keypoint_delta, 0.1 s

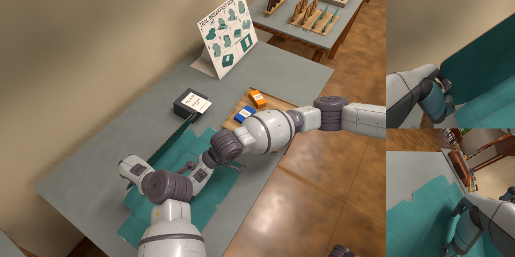R -25 922 445, -38 89 26, -58 -2 -81, 57, tips 15 4 153, 19 110 154, 8 54 91. L -176 772 400, -22 96 16, 78 27 -57, 0, tips 25 -50 132, 30 -69 135, 9 -56 79. Base. Camera 942, 1 79 62, 100 -1 0

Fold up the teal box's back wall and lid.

R497523505500502495506503502t506501501i502501501m500500500 L526507484491498505485492510t502484491i501517489m500500500 B500500500
